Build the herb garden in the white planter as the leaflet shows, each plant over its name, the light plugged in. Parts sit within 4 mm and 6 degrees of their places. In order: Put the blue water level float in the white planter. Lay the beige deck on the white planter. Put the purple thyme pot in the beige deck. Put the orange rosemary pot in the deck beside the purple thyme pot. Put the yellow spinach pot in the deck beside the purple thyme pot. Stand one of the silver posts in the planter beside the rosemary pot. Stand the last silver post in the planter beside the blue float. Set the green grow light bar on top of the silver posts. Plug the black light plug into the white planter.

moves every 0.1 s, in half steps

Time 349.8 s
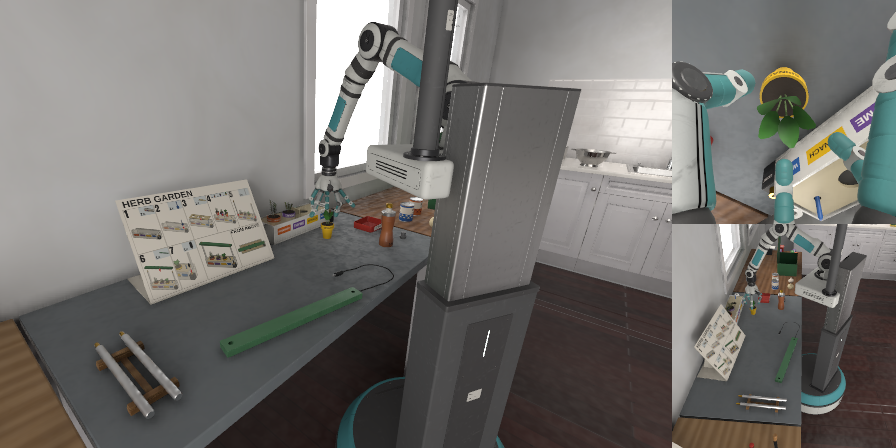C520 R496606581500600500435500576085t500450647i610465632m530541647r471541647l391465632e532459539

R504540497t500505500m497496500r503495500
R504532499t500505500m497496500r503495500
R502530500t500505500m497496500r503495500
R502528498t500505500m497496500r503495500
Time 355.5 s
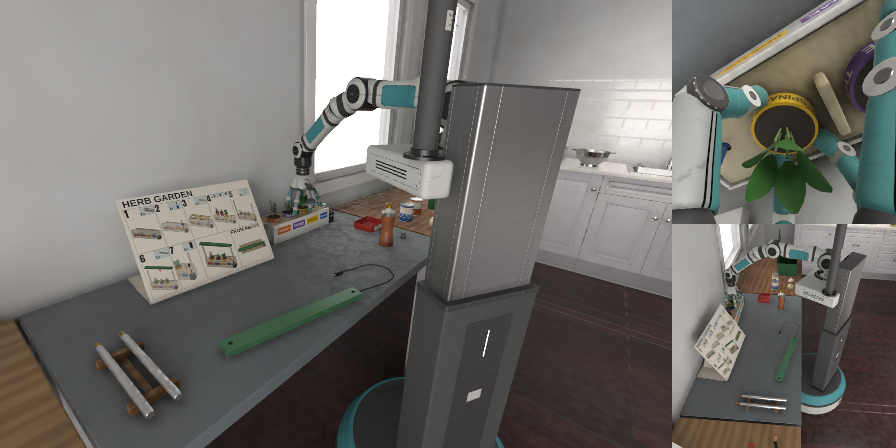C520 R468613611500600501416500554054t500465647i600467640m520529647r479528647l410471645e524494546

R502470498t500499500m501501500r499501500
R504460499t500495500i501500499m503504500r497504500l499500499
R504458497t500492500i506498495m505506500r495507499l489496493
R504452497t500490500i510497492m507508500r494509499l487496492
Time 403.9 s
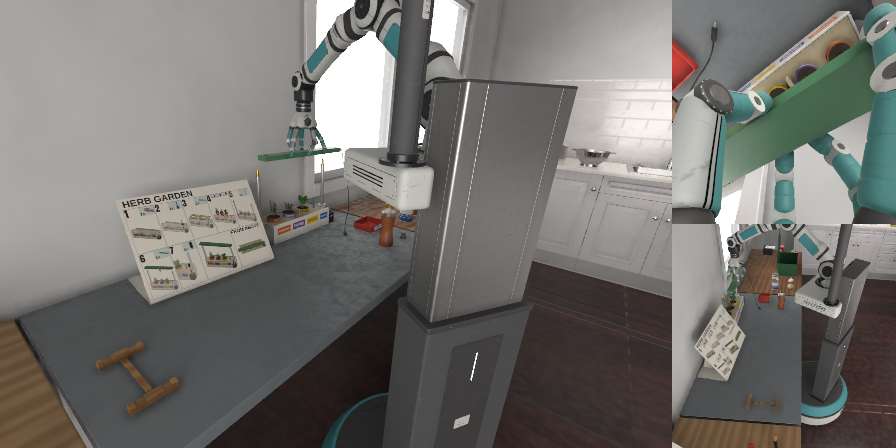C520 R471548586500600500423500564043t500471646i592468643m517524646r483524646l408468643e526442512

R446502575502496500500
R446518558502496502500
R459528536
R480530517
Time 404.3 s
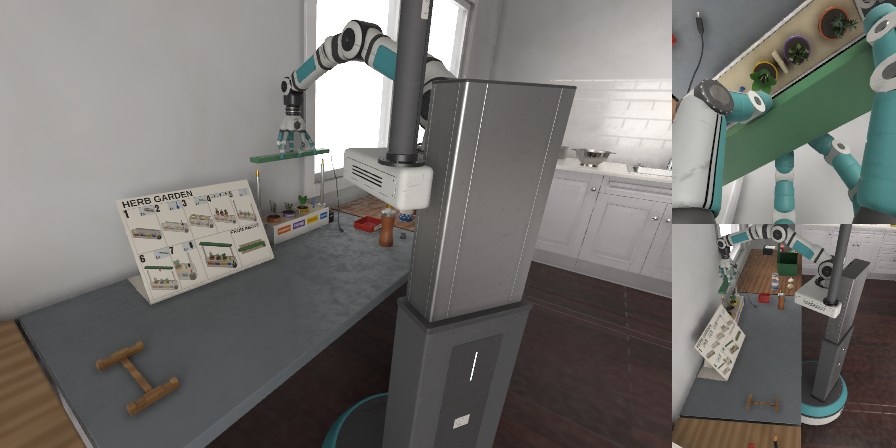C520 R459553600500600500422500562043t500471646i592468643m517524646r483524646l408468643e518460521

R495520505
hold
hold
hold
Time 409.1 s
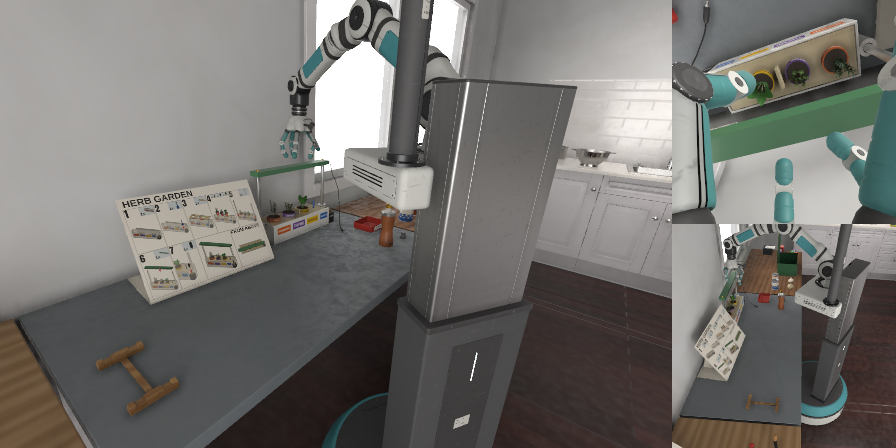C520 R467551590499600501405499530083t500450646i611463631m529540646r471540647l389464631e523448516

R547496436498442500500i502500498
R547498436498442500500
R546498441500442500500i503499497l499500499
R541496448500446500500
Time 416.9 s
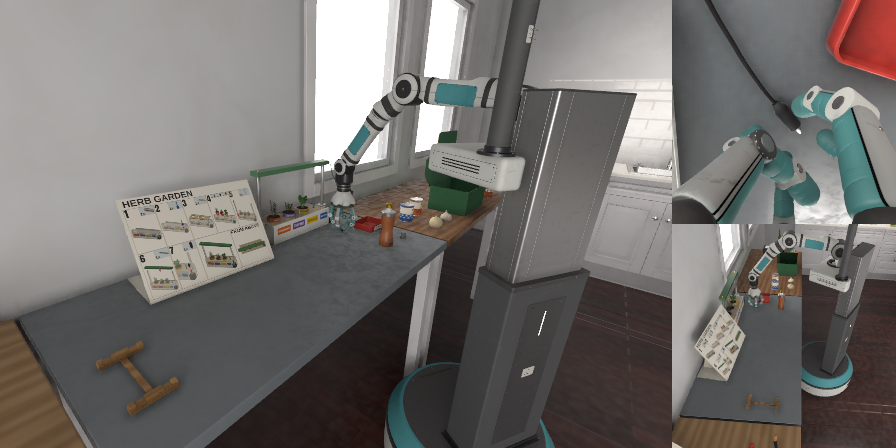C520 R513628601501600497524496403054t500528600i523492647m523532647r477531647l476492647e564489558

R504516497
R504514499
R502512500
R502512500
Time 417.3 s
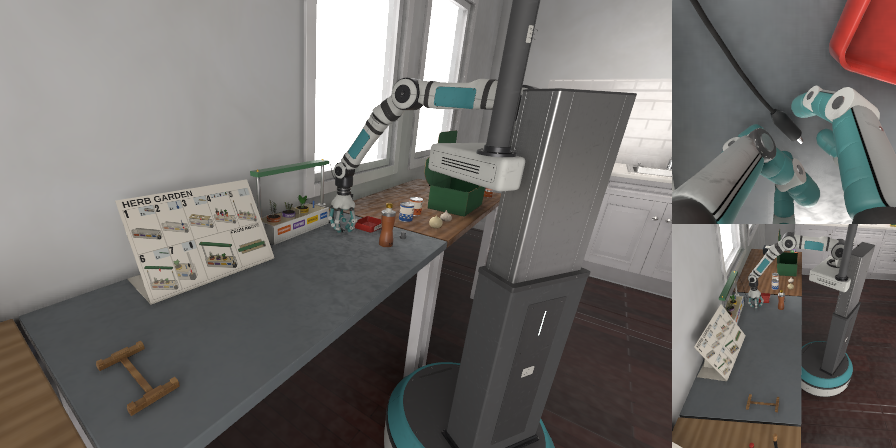C520 R513631601501600496524496403054t500528600i523492647m523532647r477531647l476492647e564492559

hold
hold
R504498497l501501499
hold
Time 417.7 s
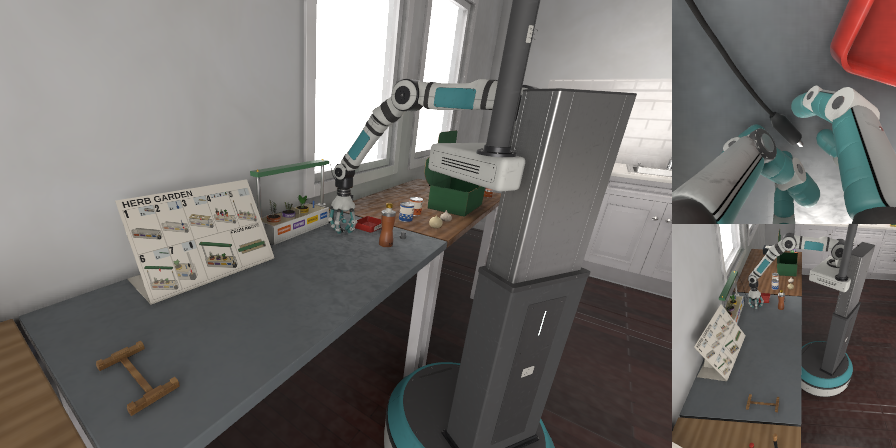C520 R513632601501600496524496403054t500528600i523492647m523532647r477531647l477492647e564493559

Ri495502500m494491500r506491500l509503500
Ri491503500m494492501r506492501l509503500
Ri491504500m494491501r507491501l509503500
R502498500i491504500m494492500r506492500l509503499
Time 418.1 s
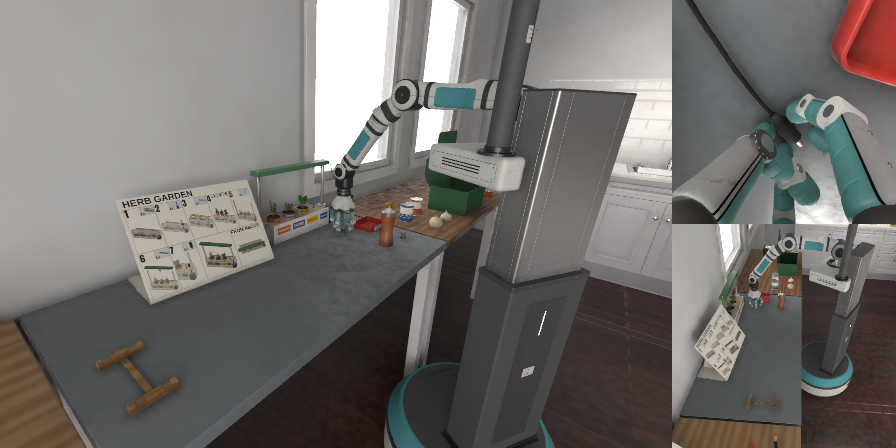C520 R513632601501600496524496403040t500528600i515495647m517523648r484523648l486496647e564493559

Ri491504499r504494499l511503497
Ri491503499m497496499l512504496
Ri490503498l513503495
Ri488502496l514503493
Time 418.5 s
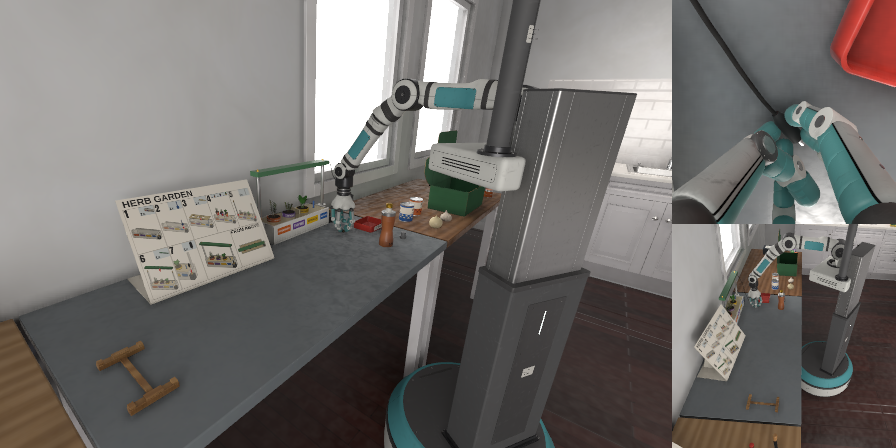C520 R513632601501600496524496403033t500528601i513497650m514519647r487518647l489498648e564493559

Rm498498499l514502493
Rm497497498
hold
Rm497498498
hold
R503502495
R503492495
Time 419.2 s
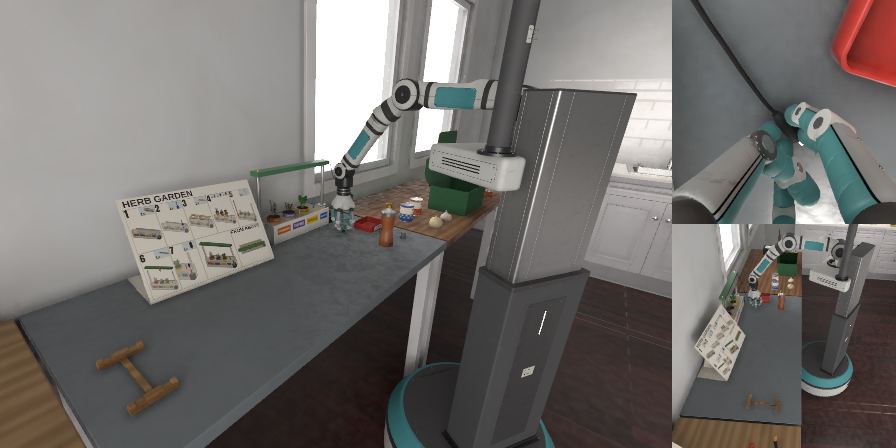C520 R513632601501600496524496403032t500528600i513497650m512517646r487518647l489498648e564493559

R504478497
R501456504500500502500m501502502
R501440510505498503500m503503503
R501432518518488510500m504504503
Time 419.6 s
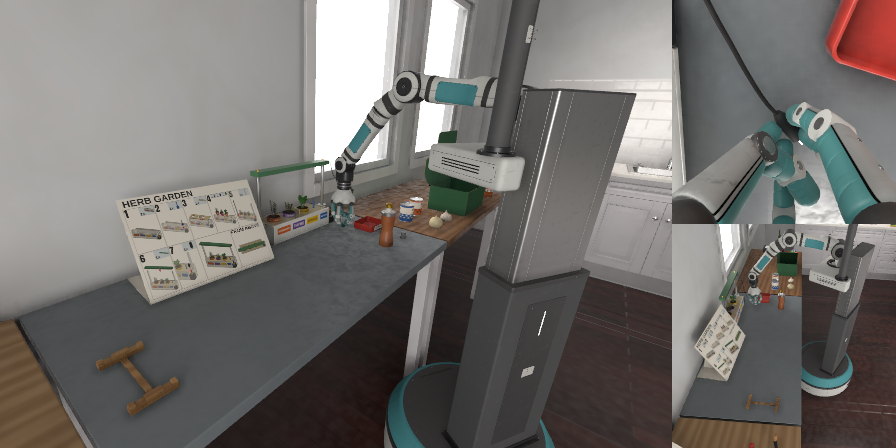C520 R512625602500600497524497403032t500528601i514498650m513518646r487518647l490498648e565485558

R498432525531476516500i487501494m501501501l512502493
R496442527537466521500m499499499
R496456527538464523500l512501494
R497468523530468522500
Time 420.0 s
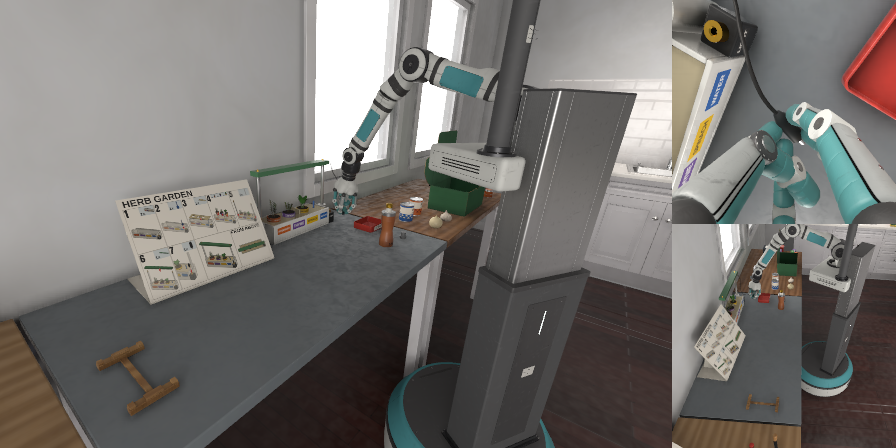C520 R511611609483596521544527414033t500528600i514498650m514519648r487518647l490498648e568469555

R498478516521474519500
R498484514517480518500
R500488514514486512500
R504492514509492509500
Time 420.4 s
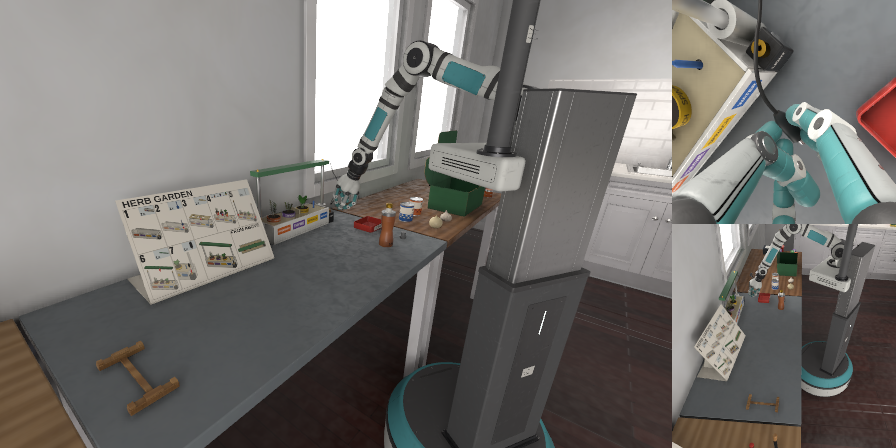C520 R510608613468590530552544427033t500528601i514498650m514519647r487518647l490498648e571465556

R503494508507494507500
R500496502503494506500
R500496502501494506500
R502496502501494508500
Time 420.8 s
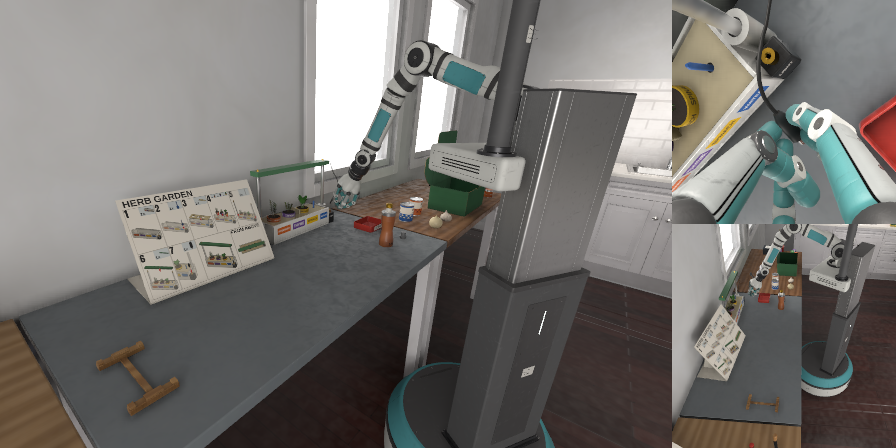C520 R509607614462587532553549431033t500528600i514498650m514519647r487518647l490498648e572465557

R503496504503494508500
R503494504503494506500
R502496502503494506500
R503494504503494506500
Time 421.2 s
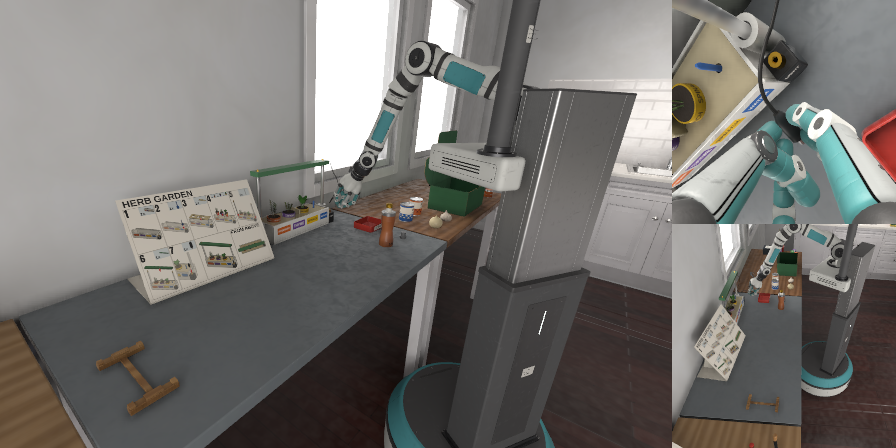C520 R509606615457584532554553434033t500528601i514498650m514519647r487518647l490498648e573465559

R503494504505496505500
R501494504505496507500
R501496504503494508500
R503496506503494506500
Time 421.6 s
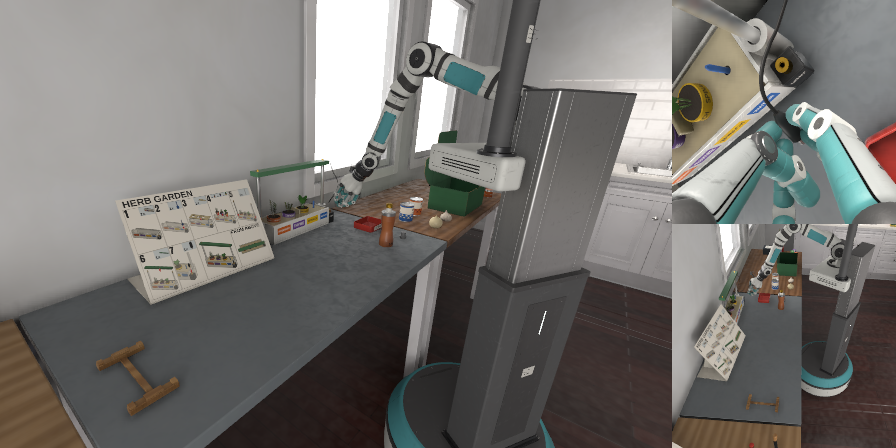C520 R509606616451581532554557438033t500528600i514498650m514519647r487518647l490498648e574466560

R500494512508486515500
R497492523513474532500
R496494531517466544500
R497498533517464548500
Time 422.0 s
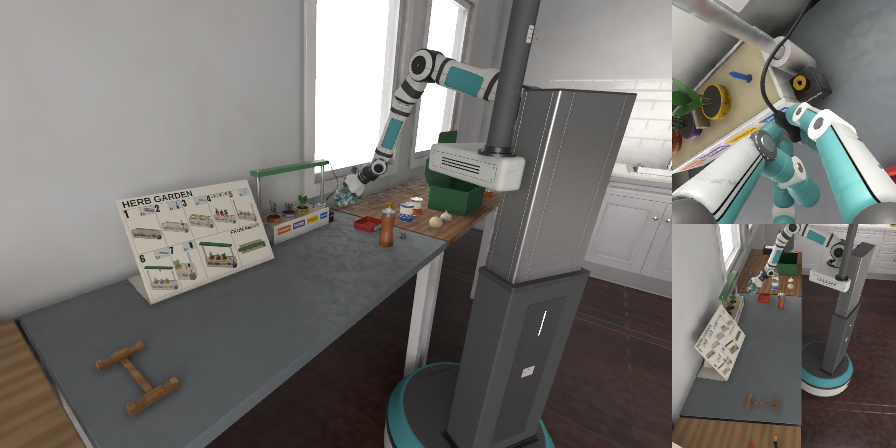C520 R507604621431566529550573453033t500528600i514498650m514519647r487518647l490498648e579471567

R494500531515466548500
R494504527515466548500
R493508523519464548500
R495514521521464545500
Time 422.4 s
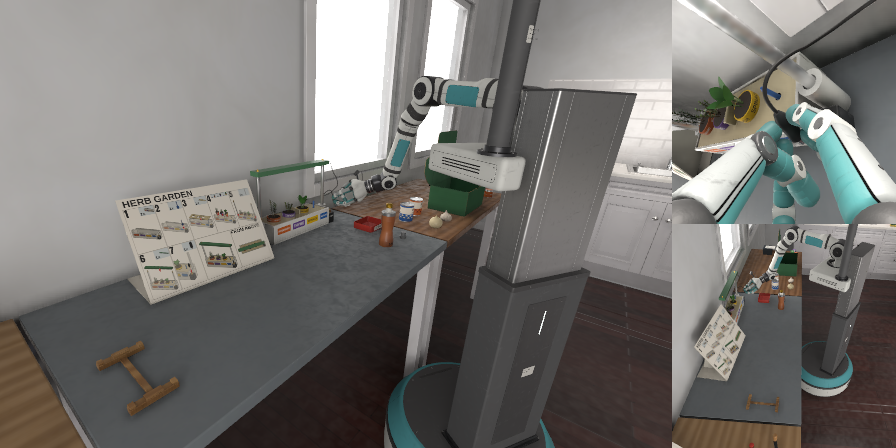C520 R504605627407535514531592475033t500528600i514498650m514519647r487518647l490498648e587492577

R495516519522468539500
R494518515523472535500
R495520509522480527500
R494526503516490516500
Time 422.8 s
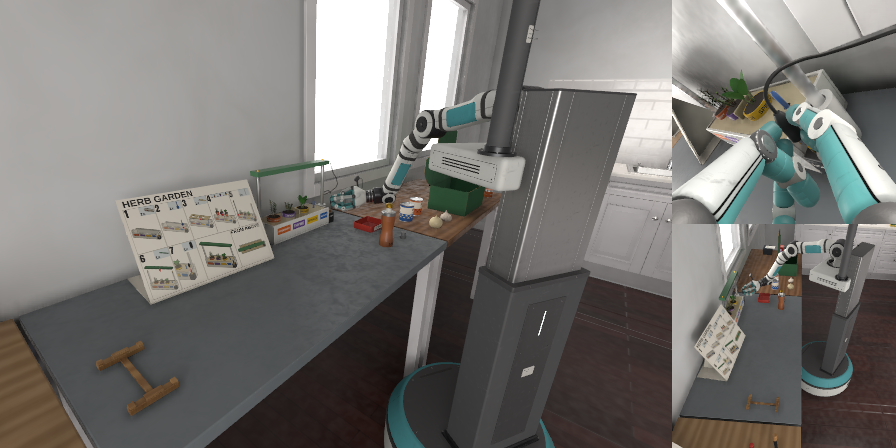C520 R502609630401510496510599495033t500528600i514498650m514519647r487518647l490498648e592520578

R494520501511496508500
hold
hold
R502498500500502500500
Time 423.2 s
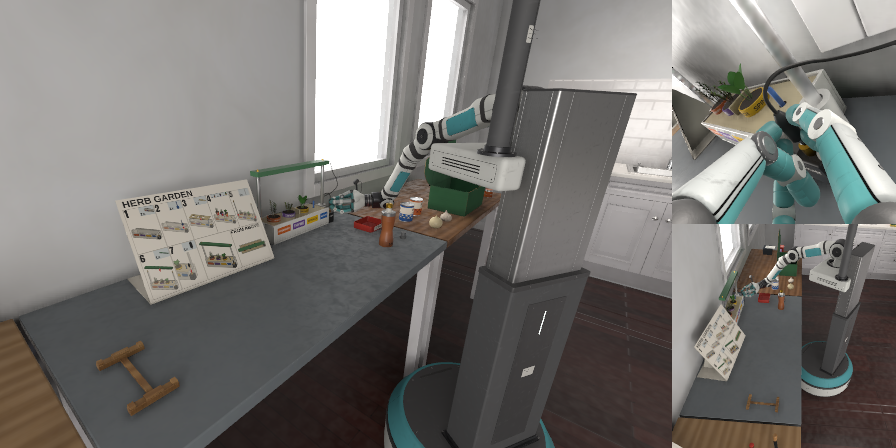C520 R501611630400506495506600500033t500528600i514498650m514519647r487518647l490498648e593528576

R502498500
hold
hold
R502498498502500500500
R500496498506500499500
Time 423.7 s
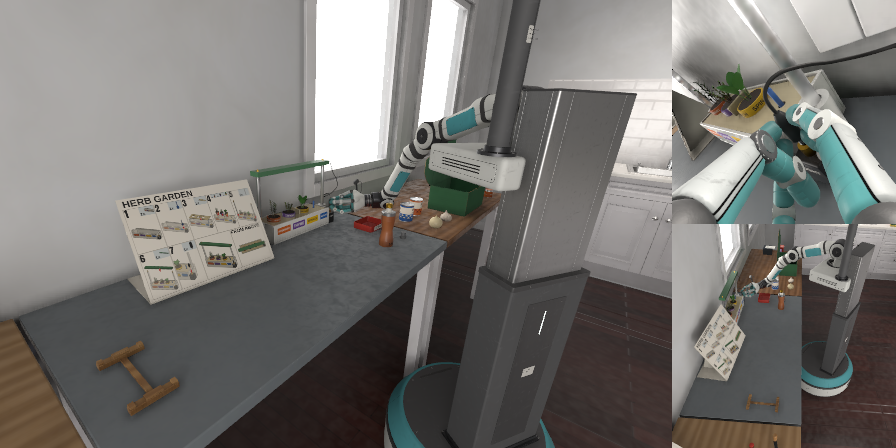C520 R501611630400506496506600501033t500528600i514498650m514519647r487518647l490498648e593527576

R498496498506500499500
R498498500506500499500
R500500498
R502502498
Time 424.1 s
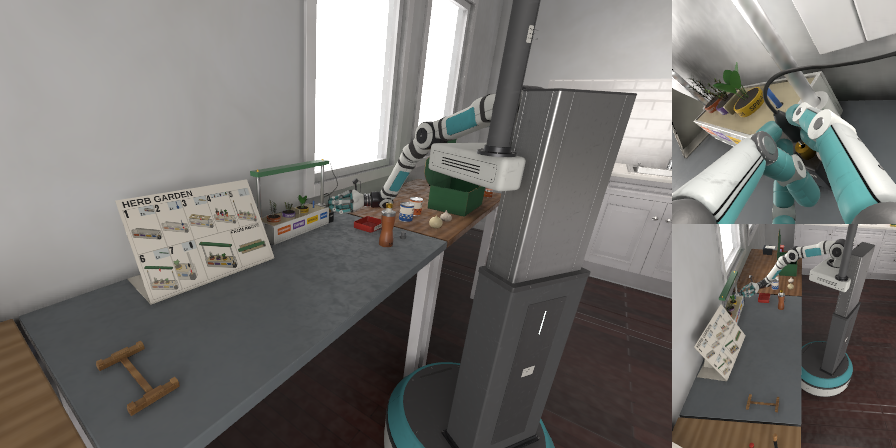C520 R500612630400508496507600505033t500528600i514498650m514519647r487518647l490498648e592527576

R502504498
R502504498
R502502498
R502502498
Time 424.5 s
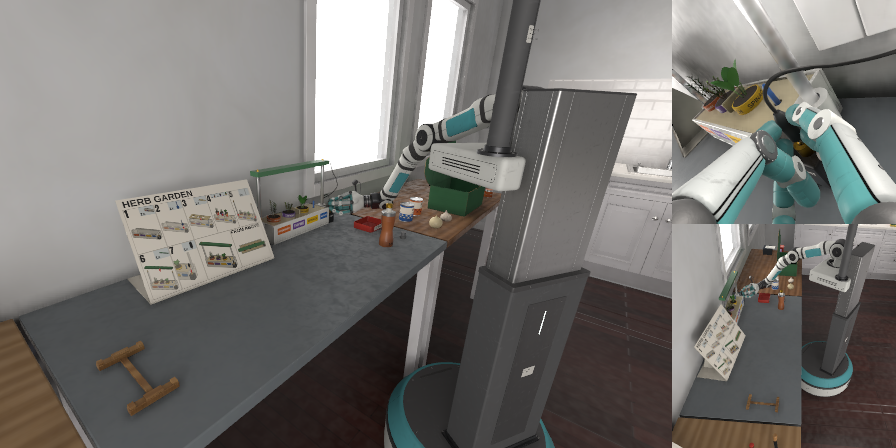C520 R500613630400507496507600505033t500528600i514498650m514518647r487518647l490497648e593529575

hold
hold
hold
hold
R504500499
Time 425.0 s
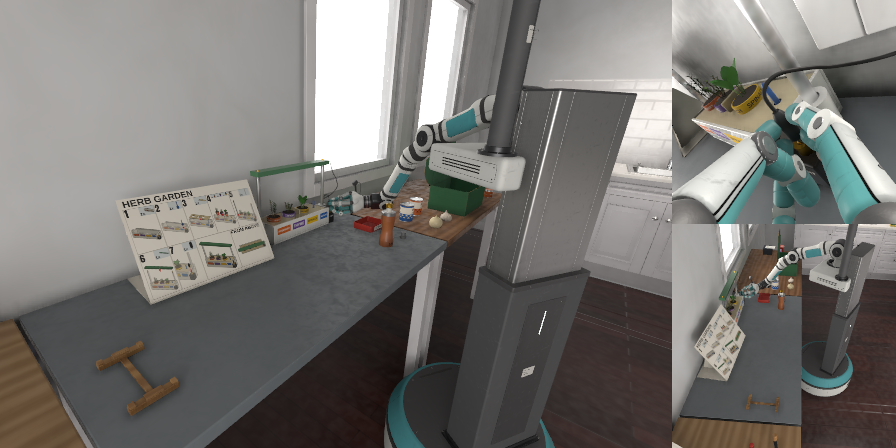C520 R500613630400507496507600505033t500528600i514497651m514518647r487518647l490497648e593530575

R504502497
R504504497
R502506498
R502506498
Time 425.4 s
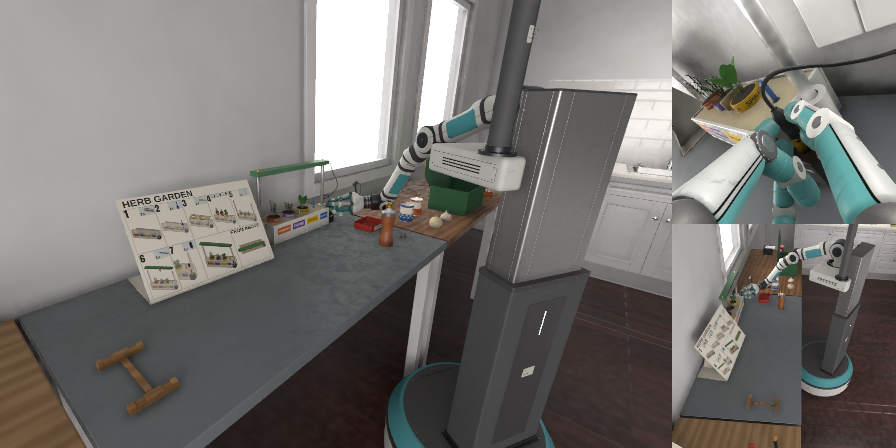C520 R500614630400507496507600505033t500528600i514495651m514518647r487518647l490495649e593531575

R500506498
R500506498500500500500
R502508498
hold
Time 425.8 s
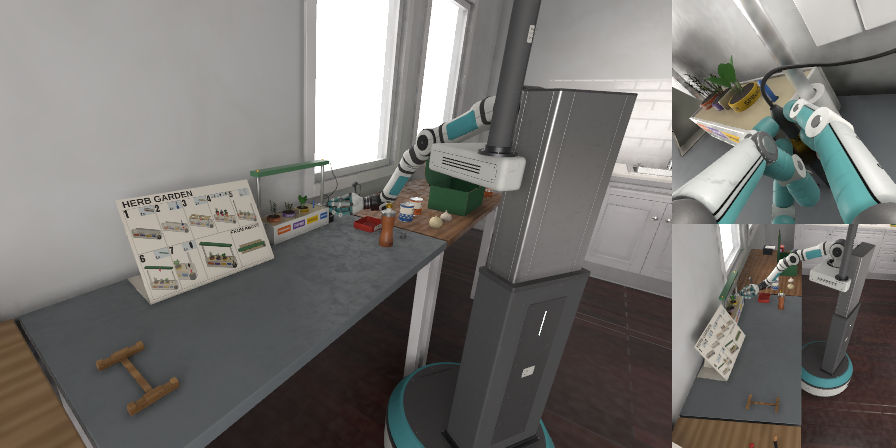C520 R500615630400507496506600505033t500528601i514493651m514518647r486517647l491493649e593533574

hold
hold
R502498498
R502496498
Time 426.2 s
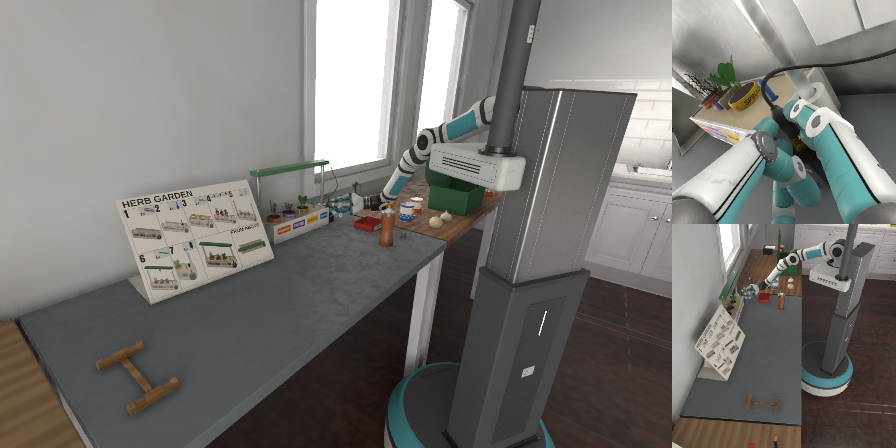C520 R500615630400507496507600505033t500528600i514494651m514518647r486517647l490493649e593533574

R502496498
hold
hold
Ri504499500m504506500r495507500l495498501
Ri509498501l491497501
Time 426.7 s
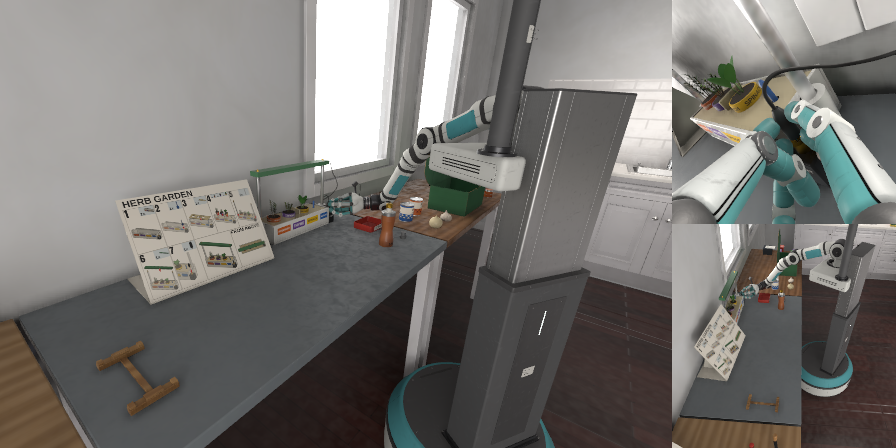C520 R500615630400507496507600505034t500528601i515495651m514519647r486519647l490494649e593532574

Ri509498501l491497501
Ri509497500l494499500
Ri504498499l499501499
Ri498500497l501502498
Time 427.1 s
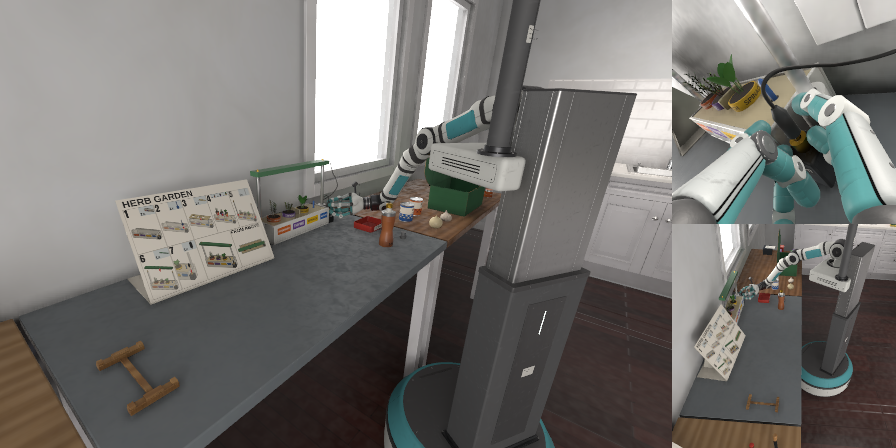C520 R500615630400507496507600505043t500528600i524492651m518524647r482524647l482492649e593532574

Ri494502496
Rl500501499
Ri496501498
hold
hold
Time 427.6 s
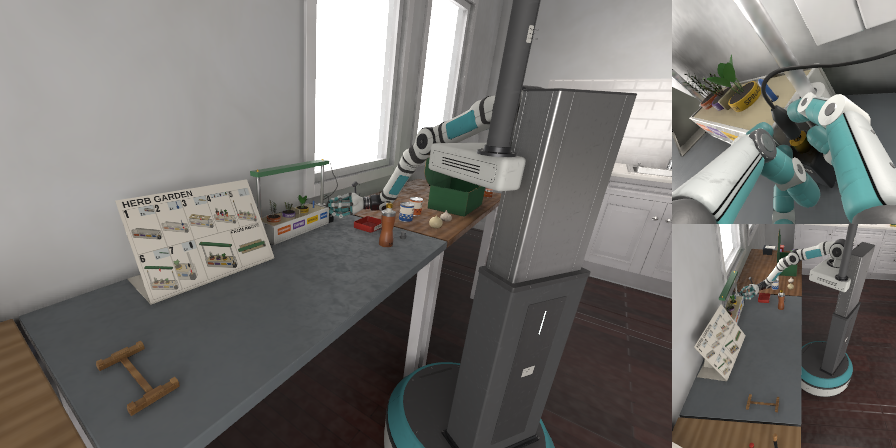C520 R500615630400507496507600505043t500528600i518494647m518524647r482524647l483494647e593532574

hold
R498490498498500498500
R496484499495500495500
R494480501493500493500
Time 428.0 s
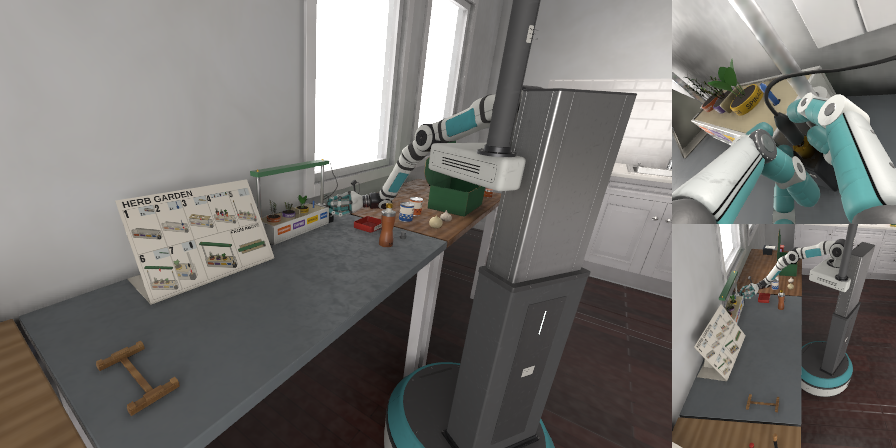C520 R499613630401510496510599503043t500528600i517494647m518524647r482525647l483494647e592529575

R496484501495500495500
R498488498497500496500r499500500
hold
Rr497500501
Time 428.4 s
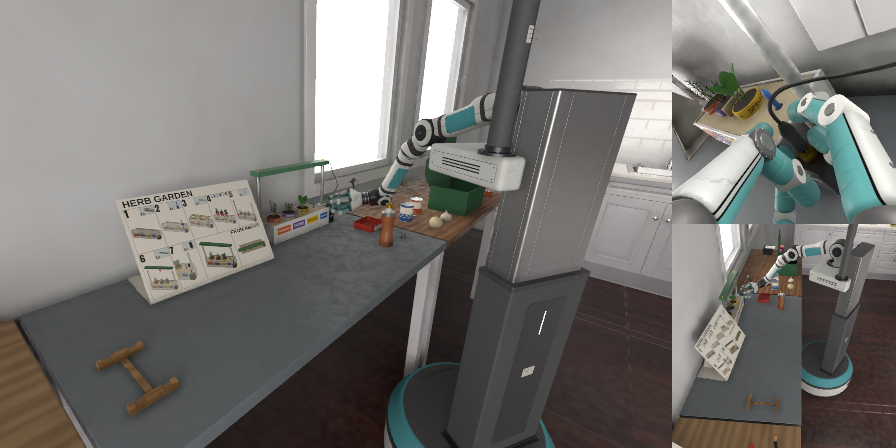C520 R498612630401512495512599501042t500528600i517494647m518524647r484525646l483494647e591525576

Rr495500501
Ri491503499m494492500r496500501l509503499
Ri490503499m494492501r504491501l510504498
Ri489504498m494492501l511504497
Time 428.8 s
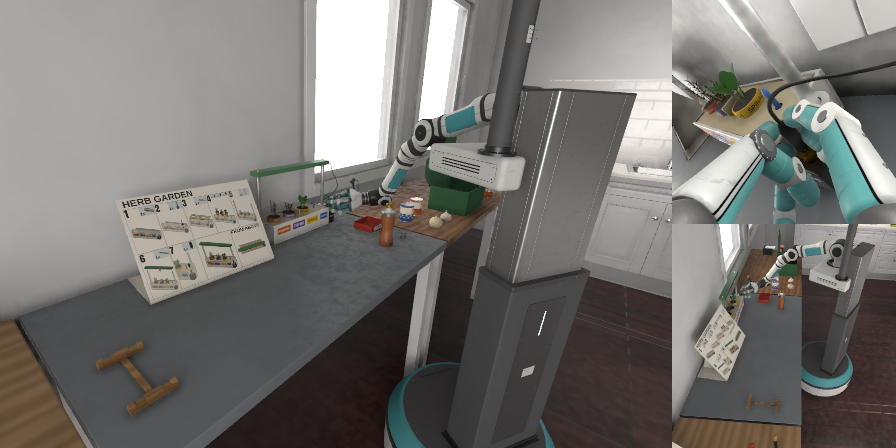C520 R498612630401512495512599501035t500528600i511496647m514519648r485521647l489496647e591525576

Ri491503497m494492500l509503496
Ri486505493m494492500r502495500l514505493
Ri486505492m493493500l515505492
Rm491492498r502497500
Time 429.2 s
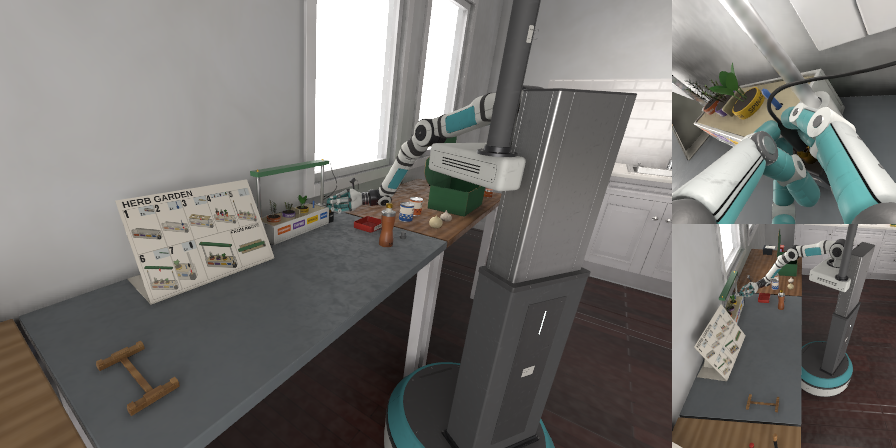C520 R498612630401512495512599501030t500528601i510497648m513515652r486518649l490497648e591525576

Rm490492495
Rm490493495r502498499
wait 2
R508502497
R512506498
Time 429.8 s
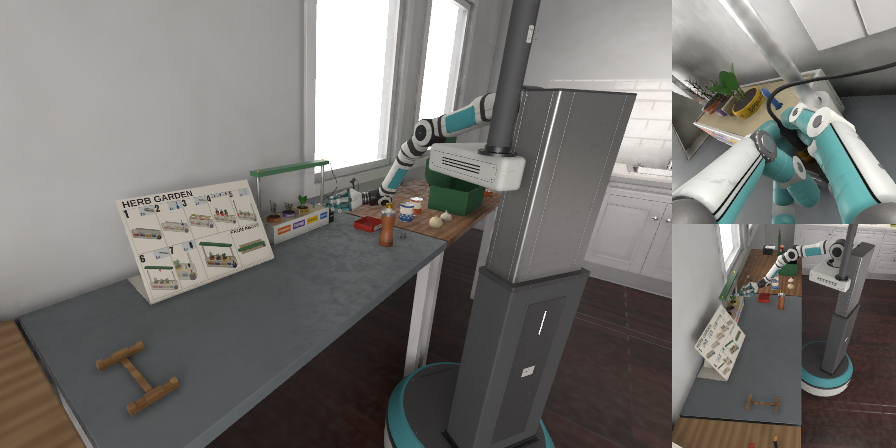C520 R499612630401512495512599501030t500528600i509496648m512513651r486517649l490497648e591525576

R512512498r503498499
R510518499r503496500
R508522497m491496497r503496500l515508491
R507526495i488509492m492498497r503496500
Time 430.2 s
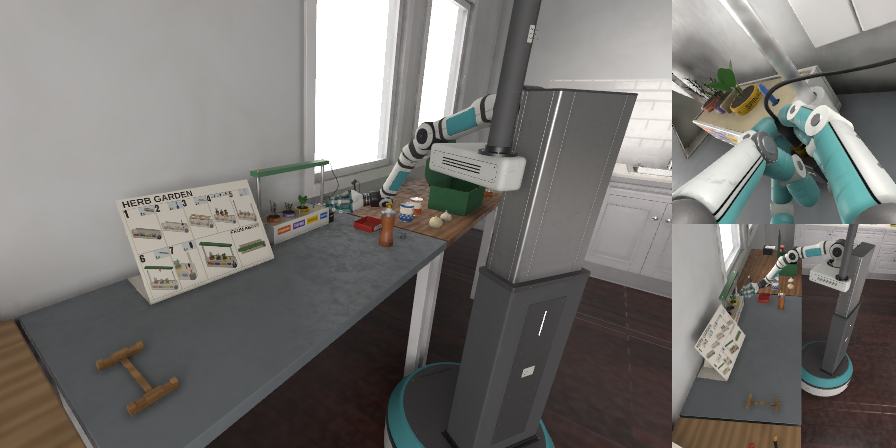C520 R500613631401511495511599501026t500528600i509493648m511510650r486514649l489492649e592528576

R505528493m493500498l515512490
R503528493i487510491m491498497r504495499l515511490
R503524493
hold
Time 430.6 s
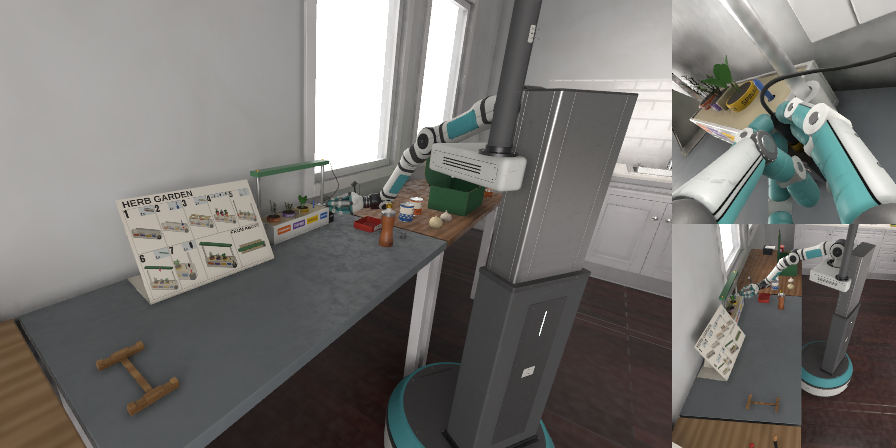C520 R500615631401510495510599501023t500528600i509490648m510507649r486509649l489488649e593532574

hold
hold
R505508493
R505498493
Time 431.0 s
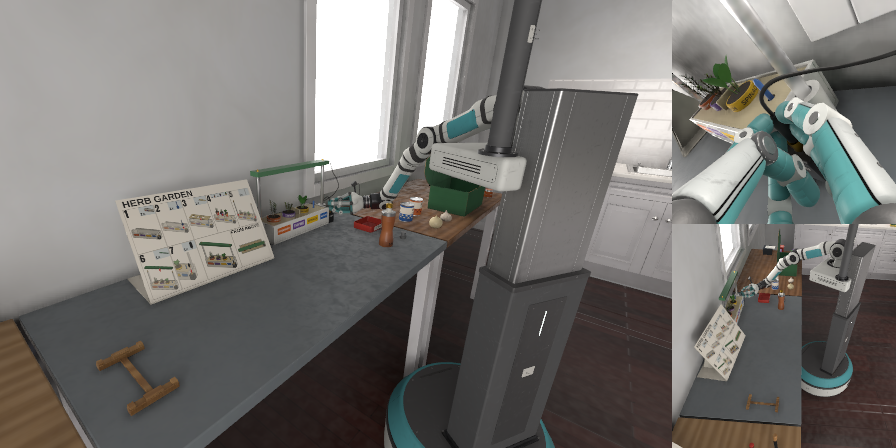C520 R500615631401511496511599501022t500528601i509490648m510507649r486509650l489488649e593532575

R503490493
R503486493
R503488495
R503494495500500500500i487505492m490494495l516506491
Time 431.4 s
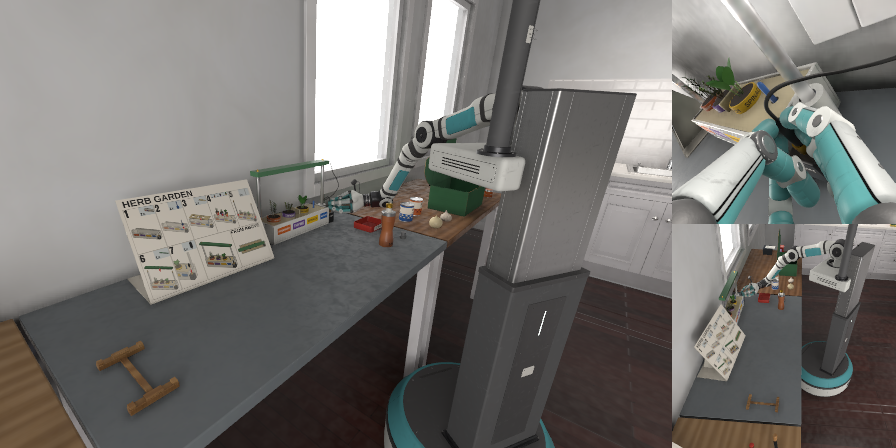C520 R500614630401512496512599501025t500528600i509496647m511513651r486510650l489495649e592526576

Rm490492495r504498499
R504496497m489492494l515504491
Ri505499500m505508501r494508501l497499499
Ri509498501r496509500l491498501
Ri509498501m504509500r497510500l490499501
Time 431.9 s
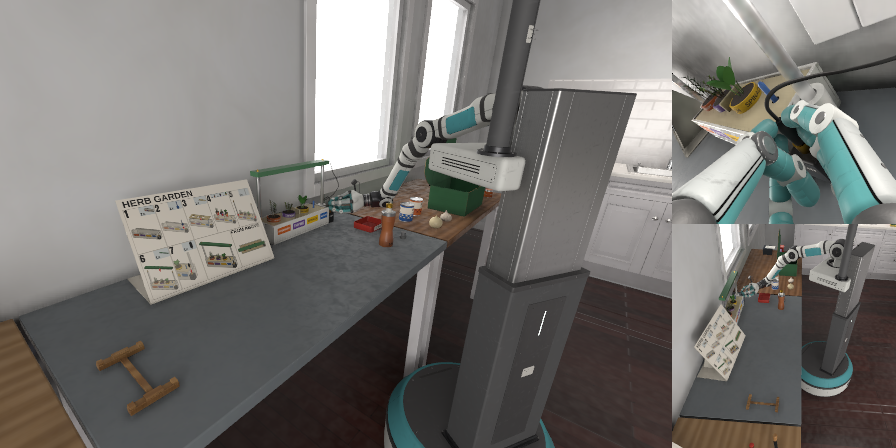C520 R500613630401512496512599501032t500528601i512495647m514516651r484515650l487494648e592526576

Ri509498500m504509500r496509500l490498500
Ri509497500m505508499r495508499l491498500
Ri507498499m506508499r495508499l495498499
Rm505506498r496509498l498499499
